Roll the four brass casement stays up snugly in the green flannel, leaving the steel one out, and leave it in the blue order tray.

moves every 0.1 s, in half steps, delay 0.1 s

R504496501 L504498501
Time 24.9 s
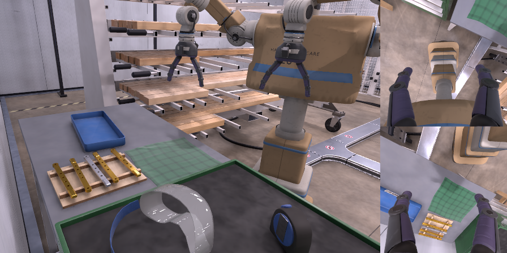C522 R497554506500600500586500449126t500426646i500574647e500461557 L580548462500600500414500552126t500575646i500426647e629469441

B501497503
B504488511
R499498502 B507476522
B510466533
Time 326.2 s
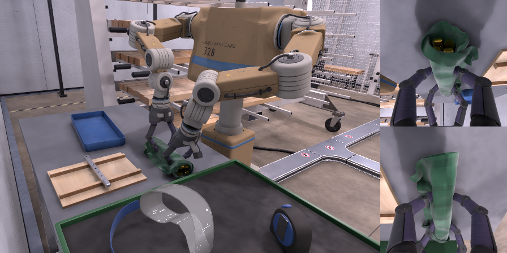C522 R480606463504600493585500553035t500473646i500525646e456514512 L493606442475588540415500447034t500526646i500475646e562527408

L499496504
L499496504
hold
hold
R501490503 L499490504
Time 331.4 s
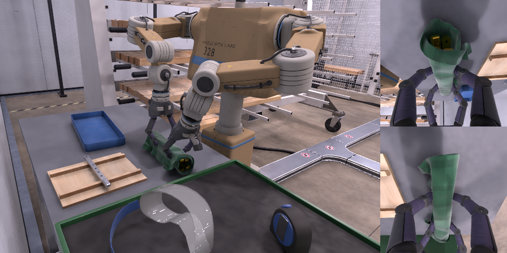C522 R479599463504600493585500553035t500473646i500524646e455510513 L493599442475588540415500447034t500526646i500475646e562523407

R496448502e497450501 L497446505
R482450502499496502500 L484450506501496503500
R464454502498492503500 L470456508499492504500
R449470504498488503500 L455470513498488503500
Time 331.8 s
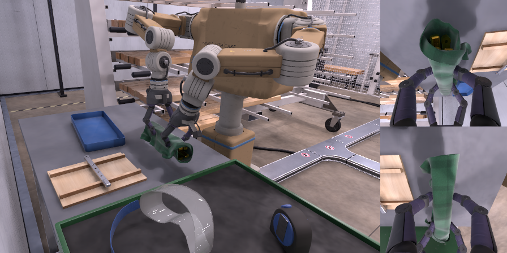C522 R475588463503600492583502555035t500473646i500524646e452499515 L490588442473588539417498445034t500526646i500475646e561518406

R436480505497484505500 L445480513497484505500
R432488504497484505500 L441486515495484507500
R430488503497484505500 L442486514495484507500
R431490501494484505500 L442488514495482507500
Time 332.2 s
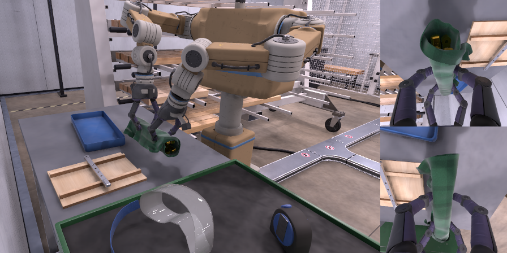C522 R461586463501600490576505564035t500473646i500525646e448497519 L477586444466588533424494436034t500526646i500475646e553517410

R433492502494484505500 L442490514495482507500
R433492502494482505500 L442492514494484505500
R433492502494482505500 L442494514494484505500
R433494502494484505500 L442494514495484507500
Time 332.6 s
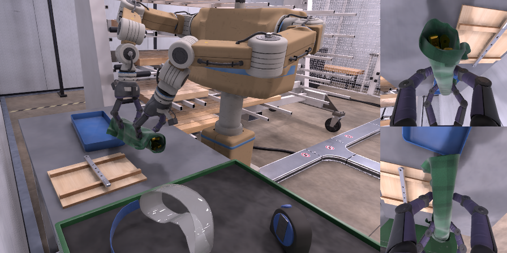C522 R448585463500599487568510572035t500473646i500524646e444496523 L466585446460588526431490428034t500526646i500475646e547517415

R436496502494484505500 L442494514495482507500
R443496502495486504500 L450494512495484504500
R453494501497488505500 L460494509495488504500
R474494502498492503500 L477494506
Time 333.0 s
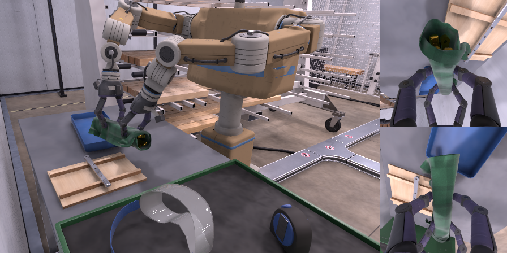C522 R432585463498599483559515579035t500473646i500524646e442496526 L452585448455587518441486421034t500526646i500475646e537516425

R494496501
L504496501499498502500
hold
hold
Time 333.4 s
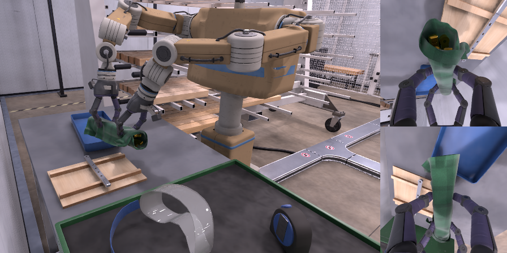C522 R431585463498598482558516580035t500473646i500524646e441496526 L451585448454587516442485420034t500526646i500475646e537516426

hold
B500500499
B500500498
B501499496
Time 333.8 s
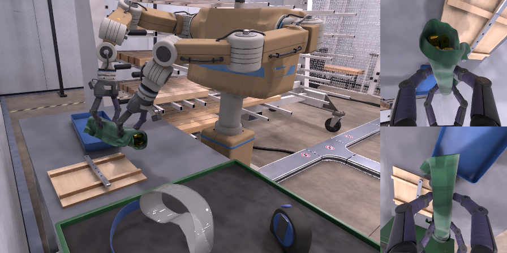C522 R431585463498598482558516580035t500473646i500524646e441496526 L451585448454587516442485420034t500526646i500475646e536516426

B501499493
B501499490
B501499489
B501499487
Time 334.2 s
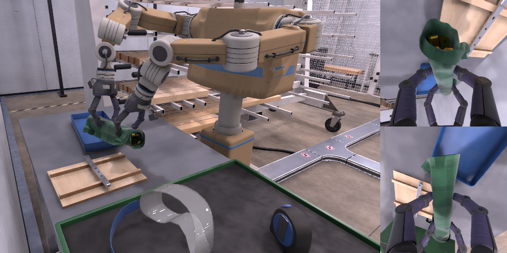C522 R429585466497598483560516578035t500473646i500525646e441496529 L449585451455587518440485422034t500526646i500475646e533516426

B502498485
B502498484
B502498484
B502498483
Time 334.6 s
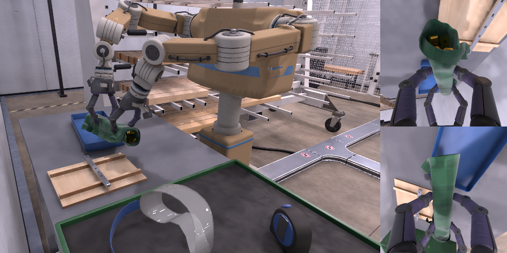C522 R425585471497598483563516576035t500473646i500525646e440496533 L445585455455587519437485424034t500526646i500475646e529516427

L504494501 B502498483
B502498484
B502498485
B502498487
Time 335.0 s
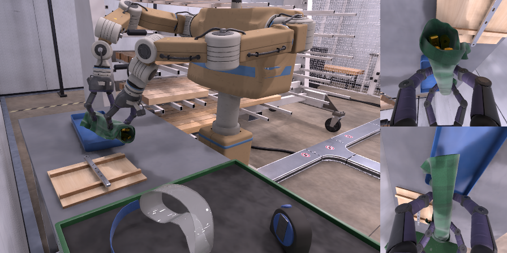C522 R421585478496598483568516572035t500473646i500525646e439496540 L440585461456587522433485428034t500526646i500475646e521516428

B501499488
B501499490
B501499493
B500500496
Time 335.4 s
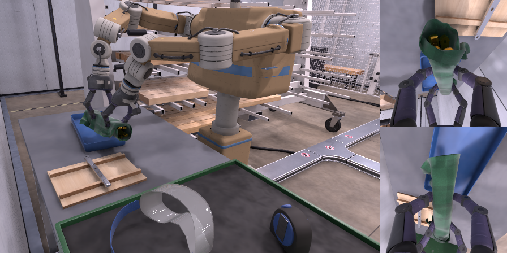C522 R419585482495598483570516570035t500473646i500525646e439496543 L437585464457587523431484430034t500526646i500475646e518516429

hold
B500500498
B501499497
B501499495
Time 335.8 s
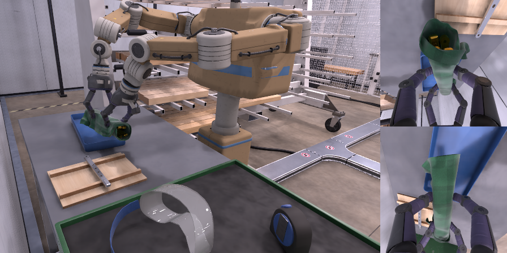C522 R419585483495598483570516569035t500473646i500525646e439496544 L437585465457587524430484430034t500526646i500475646e517516430

B501499492
B501499490
B501499488
B502498486
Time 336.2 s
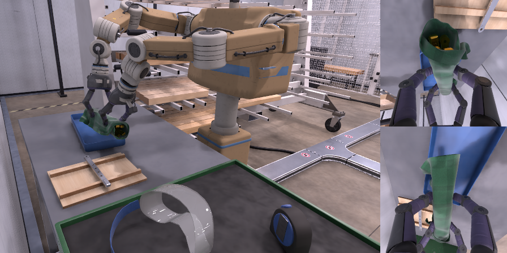C522 R417585487495598483572516567035t500473646i500525646e439496547 L434585469458587525428485432034t500526646i500475646e513516431

B502498485
B502498484
B502498483
B502498484
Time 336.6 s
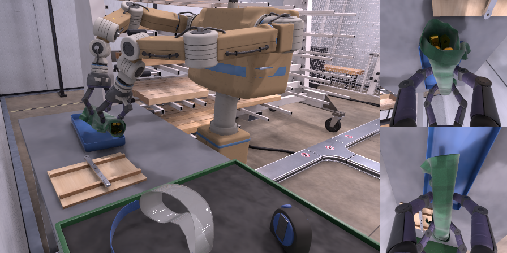C522 R414585493494598483575516564035t500473646i500525646e439496551 L431585474459587527425485436034t500526646i500475646e509516432

B502498484
B502498484
B502499485
B501499487
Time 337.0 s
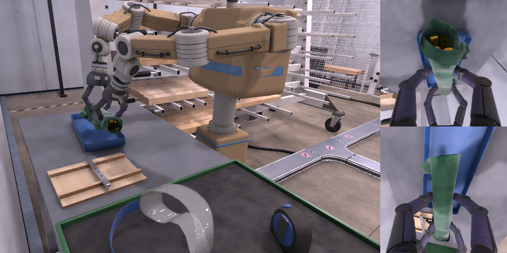C522 R412585500493598484578516561035t500473646i500525646e439496557 L427585480460587528422484439034t500526646i500475646e503516434

B501498489
B501499491
B501499493
B501499495
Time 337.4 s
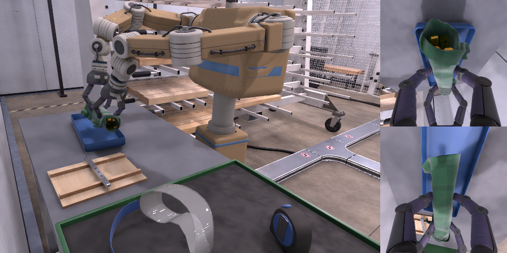C522 R410585504493598484580516558035t500473646i500525646e440496561 L425585484461587530420484442034t500526646i500475646e500516436

hold
B500500498
B500500495
B501499492
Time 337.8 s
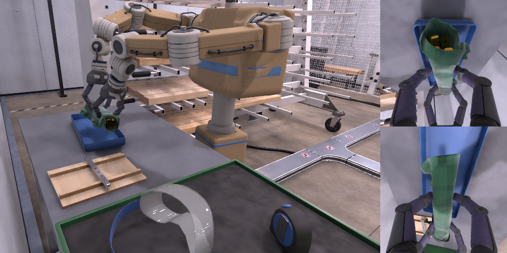C522 R410585505492598484580515557035t500473646i500525646e440496562 L424585485462587530420484443034t500526646i500475646e498516436

B501499489
B501499487
B502498485
B502498485
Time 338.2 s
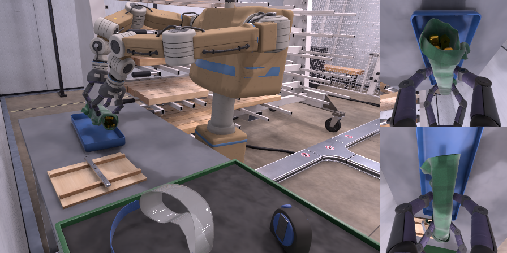C522 R408585511492598484583516554035t500473646i500525646e441496567 L422585490463587532417484446034t500526646i500475646e493516439

B502498485
B502498486
B501499489
B501499492
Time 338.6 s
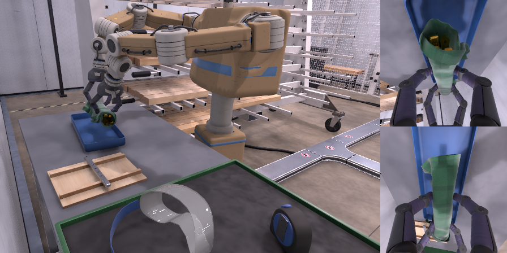C522 R407585517491598485585516551035t500473646i500525646e441496570 L420585495464587533415484449034t500526646i500475646e490516441

hold
hold
hold
hold
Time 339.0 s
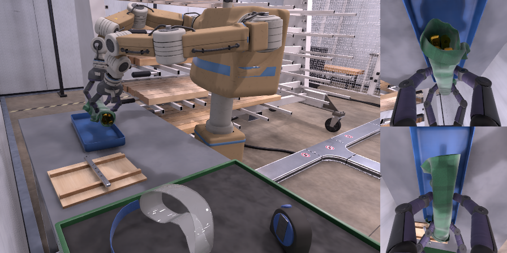C522 R406585518491598485585516550035t500473646i500525646e442496572 L419585496464587533415484450034t500526646i500475646e488516442

hold
hold
hold
hold
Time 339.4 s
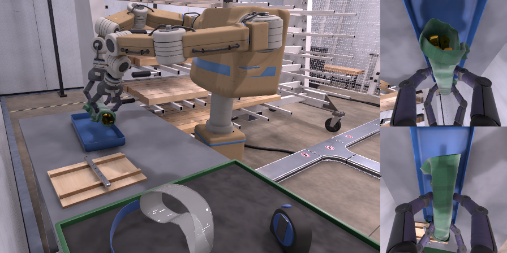C522 R407585518491598485585516550035t500473646i500525646e442496572 L419585496464587533415484450034t500526646i500475646e488516442

hold
hold
hold
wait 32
R507512500 L506512499
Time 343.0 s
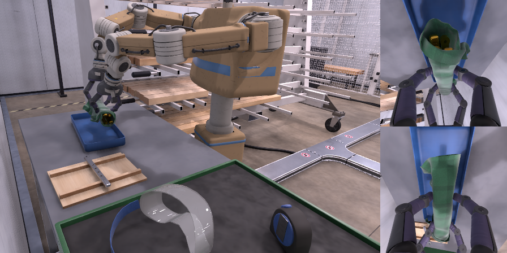C522 R407585518491598485585516550035t500473646i500525646e442496572 L419585496464587533415484450034t500526646i500475646e488516442

R509528501 L508530498
R509536501 L510536500
R508538498 L510538500
R508534498 L509536497
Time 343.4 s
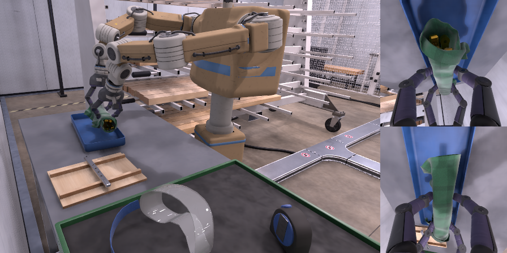C522 R408593518491598485585515550035t500473646i500525646e441501571 L420593496465587533415485450034t500526646i500475646e489521442

R507534497 L507534497
R499524494 L499526494
R493518493 L493518493
R490512493 L491512492
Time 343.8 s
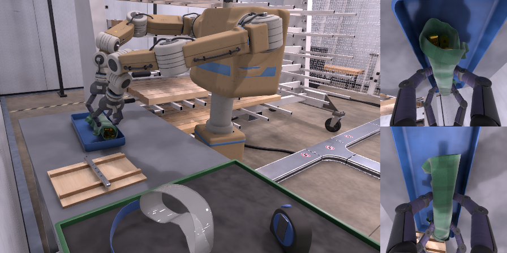C522 R407599517491598485585515550035t500473646i500525646e442505570 L420600495465587533415485450034t500526646i500475646e490524443

R490508493 L491508492
R490504493 L490504490
R490502493 L490502490
R490502493 L490502493
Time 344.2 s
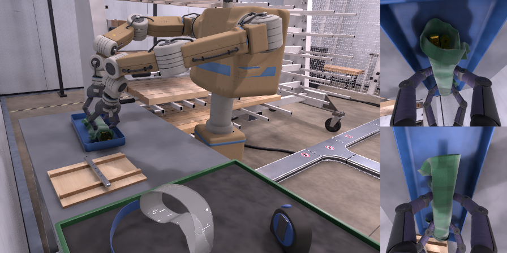C522 R404602515491598485585515550035t500473646i500525646e444509564 L416603493465587534415485450034t500526646i500475646e489525447

R490502493 L493500493
R493502495 L495502494
R499504497 L499506497
R503508499 L504508498
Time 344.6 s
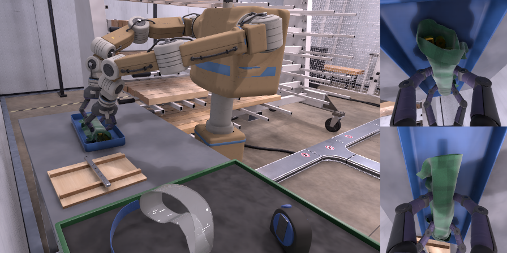C522 R401603514491598485585515550035t500473646i500525646e445511561 L414604492465587534415485450034t500526646i500475646e488525450

R504508501 L506508499
R504508501 L506508499
R504508501 L506508499
R504504501
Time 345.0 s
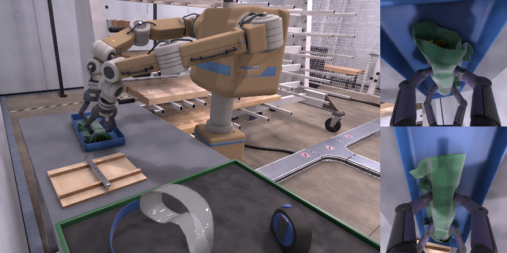C522 R401606514491598485585515550035t500473646i500525646e446513559 L414606492464587534415485450034t500526646i500475645e489526452

L506506499
hold
hold
hold
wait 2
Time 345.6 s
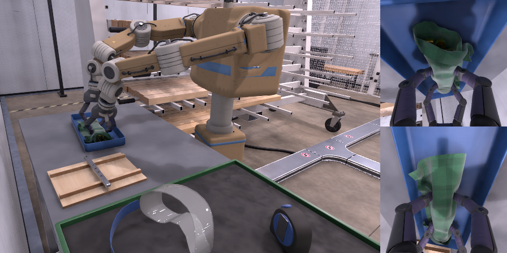C522 R401607514491598485585515550035t500473646i500525646e447515558 L413606492465587534415485450034t500526646i500476645e488526454

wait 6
R509490501500500500500 L510500500500502500500
R512484504501500498500 L513494502501502498500
R513480506502500497500 L514488505499500497500
R513480506502500497500 L515482506501500496500
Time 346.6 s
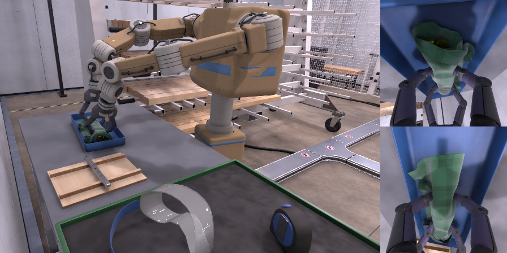C522 R402606514492599485586514550035t500473646i500525646e446513559 L414606492465587535414486450034t500526646i500475645e488526452

R517480507502500494500 L518478505503500495500
R517478507503500492500 L518478505505500493500
R516480509506500492500 L517480507506500492500
R518482510507502490500 L517480507507500490500
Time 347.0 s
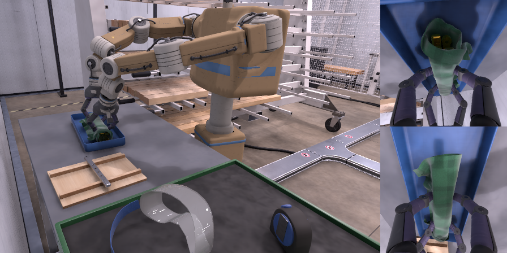C522 R404602515496599487586510550035t500473646i500525646e446510559 L416603493469588536414490450034t500526646i500475646e488524451

R518480510505502489500 L520480506506502487500
R518480510505500489500 L519480508506502487500
R518480510507500490500 L519480508507500490500
R519480508507500490500 L520480506506500492500i500525491
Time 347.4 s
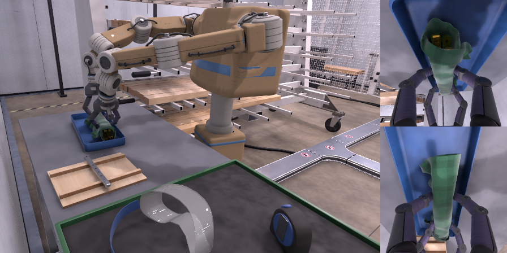C522 R407599517505600492587499550035t500473646i500525646e449510553 L419599495477588541413501450034t500526646i500475646e487520455

R515486503505500493500 L516484501503500495500
R511492502
hold
L509496501500500500500
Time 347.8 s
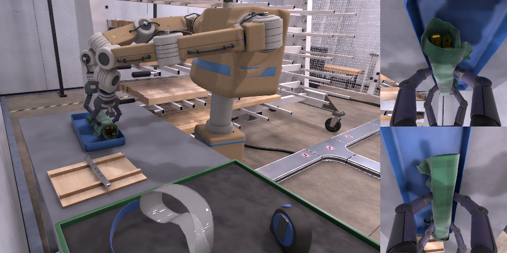C522 R408597518509599495586495550035t500473646i500525646e451511550 L420597496480588543414505450034t500526646i500475646e487519456

hold
hold
hold
hold
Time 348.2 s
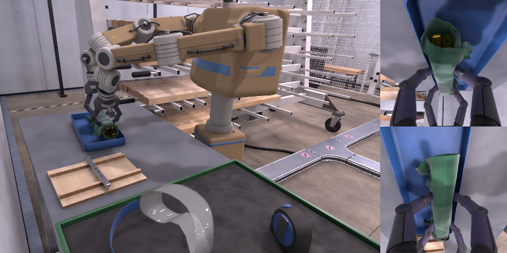C522 R408597518509599495586495550035t500473646i500525646e451511550 L420598496480588543414505450034t500526646i500475646e487519456

hold
hold
hold
hold
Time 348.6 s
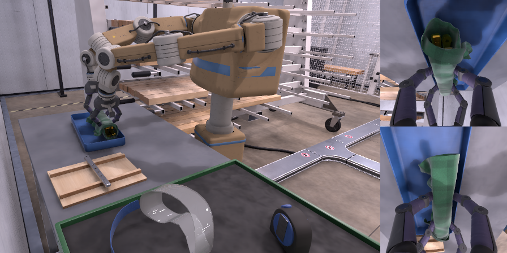C522 R408597518509599495586495550035t500473646i500525646e451511550 L420598496480588543414505450034t500526646i500475646e487519456

hold
hold
hold
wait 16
R508502503 L507502500
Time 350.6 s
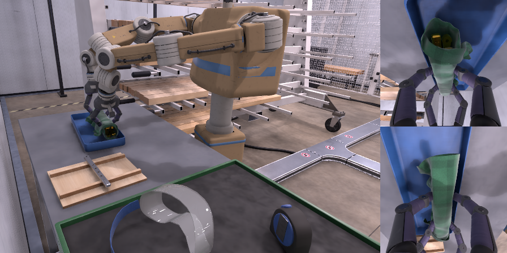C522 R408597518509599495586495550035t500473646i500525646e451511550 L421598496480588543414505450034t500526646i500475646e487519456

R508510503499500502500 L507510500
R506512502 L507512500499500502500e500508510
R504510501499500502500 L506510499e501504503
R501506498498500503500 L501506496499500504500e502506508
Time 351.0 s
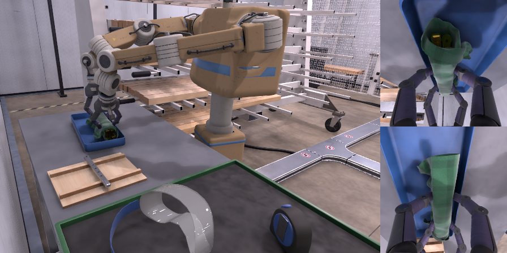C522 R408600518508600495586495550035t500473646i500525646e451513550 L420601496480588542414504450034t500526646i500475646e487521458

R498504496497500505500 L499502494498500506500e501506513
R496504495497500505500 L497502493497500505500e502504511
R495502494497500508500 L496500492497500505500e500502510
R493502495497500508500 L493500493497500508500e502504508
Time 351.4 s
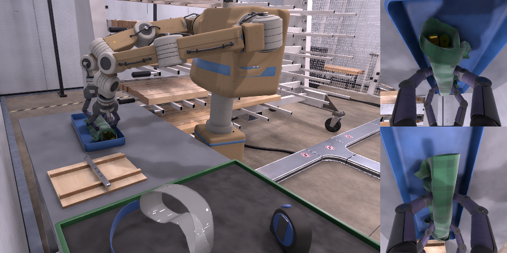C522 R405602516505600493586499550035t500473646i500525646e452515550 L418603495477588541413501450034t500526646i500475646e487521459

R493500495495500507500 L493500493497500508500e502504508
R493500495495500507500 L496502492495500507500e502506508
R493500495495500507500 L496500492495500507500e501506506
R495498494495500507500 L496500492497500508500e502506501
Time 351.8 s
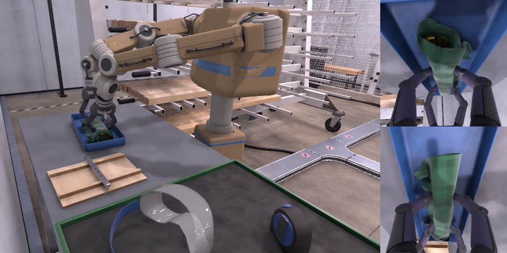C522 R402603515501600490586504550035t500473646i500525646e452517550 L415604493473588539413496450034t500526646i500475646e487522460

R493498495497500508500 L494498491497500508500e501502498
R493498495496502509500 L496498492495500507500e501502503
R493498495494502508500 L494498491494500508500
R492498497494500508500 L493498493496500509500
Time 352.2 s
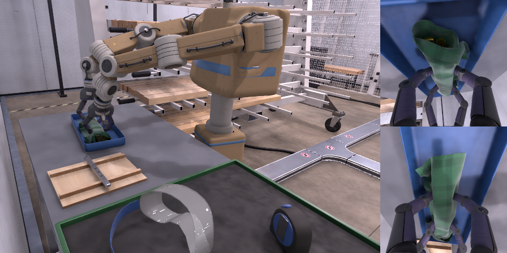C522 R399604512495599487586511549035t500474646i500525646e452518550 L411605491468588535414488450034t500526646i500475646e487522459

R495498497496500509500 L495498494497500508500
hold
R506494502499500502500
R506494502
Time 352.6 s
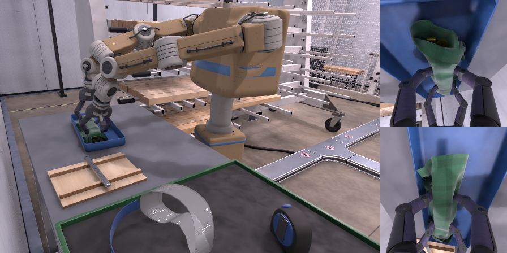C522 R397604512491598485586515549035t500473646i500525646e451518551 L410605490465587534414485451034t500526646i500475646e488523459

hold
L508496498
hold
L510496500499500502500
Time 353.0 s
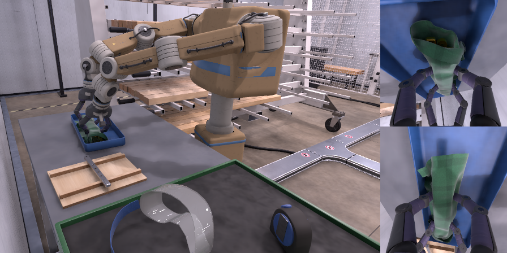C522 R397604511491598485586515550035t500473646i500525646e452518551 L410605490465587534414485451034t500526646i500475646e488523459

hold
L508494498
hold
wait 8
R513498506499500502500 L512498504
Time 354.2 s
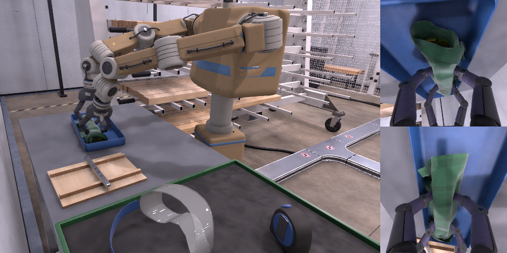C522 R397604511491598485585515550035t500474646i500525646e452518551 L410605490464587534415484451034t500526646i500475646e487523458

R516500509e492498512 L517498504499500502500
R518500510499500502500e490498518 L518498505
R520500509499500502500e485496526 L518498505499500502500
R519498511498500503500e482500534 L517500507
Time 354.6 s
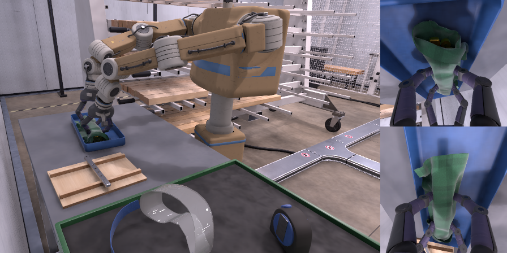C522 R399605512490598484585517550035t500474646i500525646e448517556 L412606491464587533415483450034t500526646i500475646e488523453

R518498510e484500530 L515500506501500503500
R516500509499500502500 L515500506499502504500
R517500507499500502500 L517500504
R516498509498502503500 L517500504499500502500
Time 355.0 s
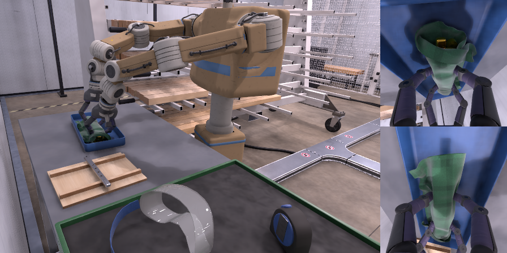C522 R401606514488598483585519550035t500474646i500525646e445516562 L413607492462587532415481451034t500526646i500475646e488523449

R514500507 L514500505499500502500
R511498505499500502500 L511498502499500502500
hold
L506496499
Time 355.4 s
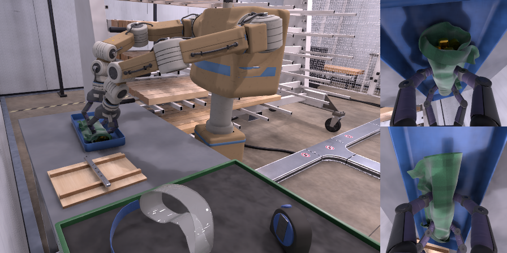C522 R403607515486597482585521549035t500473646i500525646e443516567 L415607493461586532415479451034t500526646i500475646e489524447

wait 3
L505496496
R506496499 L506498495
hold
L507496497
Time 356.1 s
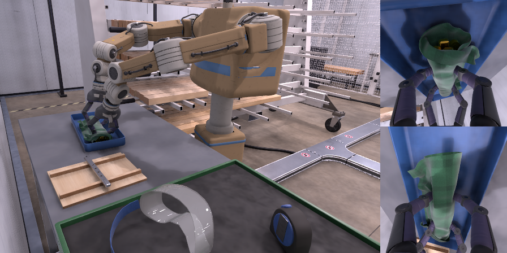C522 R403607514486597482585521549035t500473646i500525646e443516567 L416607493461586532415479451034t500526646i500475646e489524447

R505494503
hold
hold
hold
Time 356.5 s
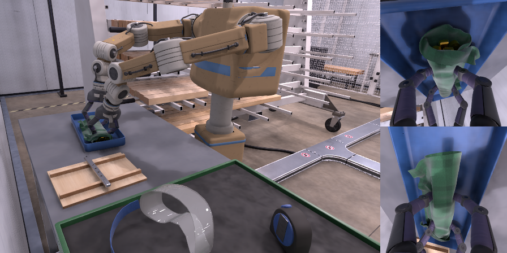C522 R403606514486597482585521549035t500473646i500525646e443516567 L416607493461586532415479451034t500526646i500475646e489524446

hold
R503498502
Rt500514496i500480494 Lt500486496i500520494
R503496502t500506498i500492498 Lt500495498i500508498
Rt500498500i500503500 Lt500502500i500498501
Rt500496500i500505500 Lt500504501i500496501
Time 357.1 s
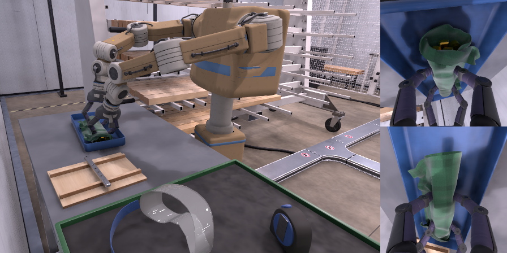C522 R403607514486597482585521549035t500473646i500525646e443516567 L416607493461586532415479451035t500527646i500475646e489524446

Ri500505501 Lt500504501i500495501
L504498501t500503500i500496500
Ri500501500 Lt500501500
Rt500498501i500502500 Lt500502500i500497500
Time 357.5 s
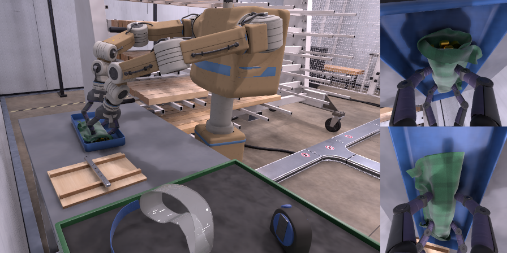C522 R403607514486597482585521549044t500470646i500530647e443516567 L416607492461586532415479451044t500531646i500470647e489524446

R503496499499500502500 L501496498499500502500i500498500
R499496497498500503500t500497500i500503500 L498494496497500505500t500502500i500498500
R497496498496500509500 L496492495495500511500
R495496497491500516500 L496492495491500516500
